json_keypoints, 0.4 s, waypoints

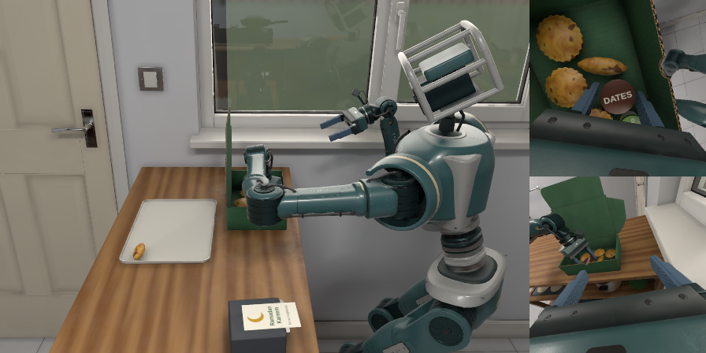R 451 -148 202, 66 65 -38, 70 -71 0, 110. L 497 132 21, 5 -33 -94, -99 -13 0, 63. Base. Camera -314 1252 765, 54 -73 -42, -80 -60 1
{"right": {"points": [372.5, -226.5, 247.6, 405.4, -101.9, 202.6, 497.0, -194.2, 202.0]}, "left": {"points": [491.0, 171.8, 134.2, 455.3, 126.8, 20.9, 537.7, 137.9, 21.0]}, "base": [0.0, 0.0, 0.000]}

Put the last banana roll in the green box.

{"left": {"points": [487.9, 174.7, 188.1, 453.0, 128.6, 75.0, 535.3, 140.4, 75.4]}}
